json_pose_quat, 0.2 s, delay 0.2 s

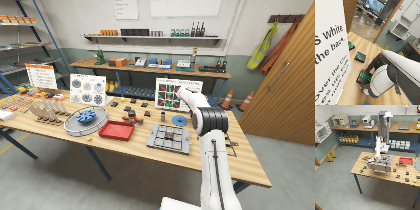R 749 -5 26, 11 -5 -99, -13 -99 4, 30, tips 21 32 176, 22 104 178, 9 62 100, -14 57 90, -30 57 81. Base. Camera 27 177 655, 79 18 -59, 23 -97 0
{"arm": {"position": [0.749, -0.005, 0.026], "rotation": [0.022, 0.996, -0.066, 0.057], "gripper": 0.030, "thumb": [0.021, 0.032, 0.176], "index": [0.022, 0.104, 0.178], "middle": [0.009, 0.062, 0.100], "ring": [-0.014, 0.057, 0.090], "little": [-0.030, 0.057, 0.081]}, "base": [0.000, 0.000, 0.000]}

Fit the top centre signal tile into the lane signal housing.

{"arm": {"position": [0.748, -0.004, 0.031], "rotation": [0.021, 0.996, -0.064, 0.059], "gripper": 0.015, "thumb": [0.022, 0.046, 0.174], "index": [0.023, 0.089, 0.175], "middle": [0.009, 0.062, 0.093], "ring": [-0.014, 0.058, 0.083], "little": [-0.030, 0.058, 0.075]}}
